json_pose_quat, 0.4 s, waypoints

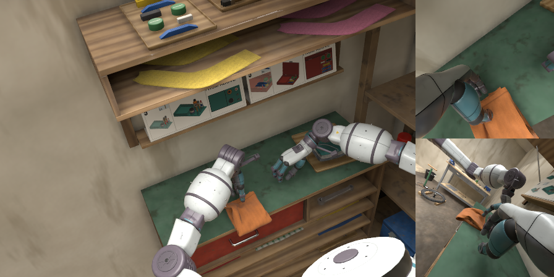R 797 -234 920, 9 37 -93, 5 93 37, 22, tips 22 36 154, 30 79 155, 6 79 154. L 838 -39 892, -37 2 -93, -93 5 37, 47, tips 21 -24 153, 30 -91 155, 6 -92 154. Base. Camera -164 394 2185, 71 -24 -66, -43 -89 -14
{"right": {"position": [0.797, -0.234, 0.920], "rotation": [0.037, 0.031, 0.981, 0.189], "gripper": 0.022, "thumb": [0.022, 0.036, 0.154], "index": [0.030, 0.079, 0.155], "middle": [0.006, 0.079, 0.154]}, "left": {"position": [0.838, -0.039, 0.892], "rotation": [0.131, 0.675, -0.713, -0.137], "gripper": 0.047, "thumb": [0.021, -0.024, 0.153], "index": [0.030, -0.091, 0.155], "middle": [0.006, -0.092, 0.154]}, "base": [0.000, 0.000, 0.000]}

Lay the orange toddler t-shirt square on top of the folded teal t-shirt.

{"right": {"index": [0.030, 0.079, 0.154]}, "left": {"position": [0.843, -0.038, 0.893], "rotation": [0.069, 0.684, -0.722, -0.074], "gripper": 0.046, "thumb": [0.021, -0.025, 0.153], "middle": [0.006, -0.091, 0.154]}}
